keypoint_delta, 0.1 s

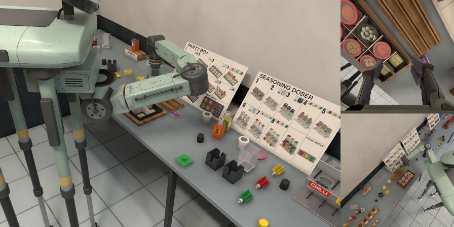R -31 701 1257, 0 100 0, 100 0 2, 70. Base. Camera 819, 4 55 83, 100 -7 0

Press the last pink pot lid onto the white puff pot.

R543494463501500497501500497 B500500500
